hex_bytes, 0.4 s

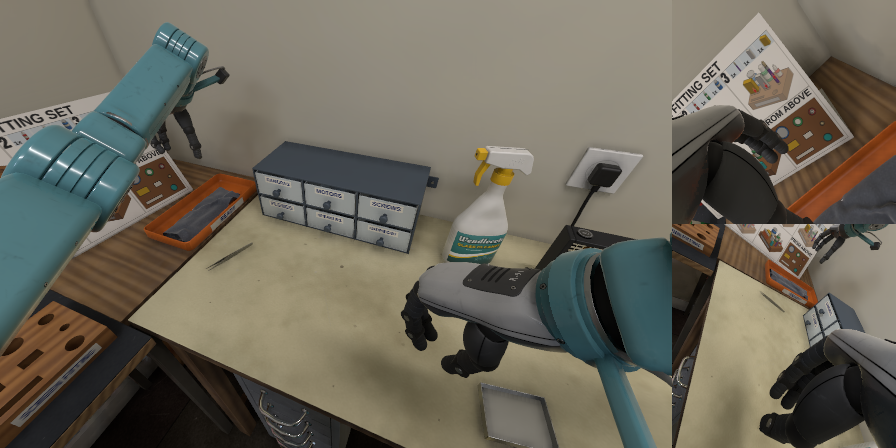R 102 279 130, 0 100 0, -60 0 80, 16, tips 15 31 124, 21 63 125, 4 63 125. L -351 286 587, -1 100 0, 94 1 -35, 77, tips 15 -1 125, 21 -93 126, 4 -93 125. Base. Camera 478, 0 66 76, 100 0 0

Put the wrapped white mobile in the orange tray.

done
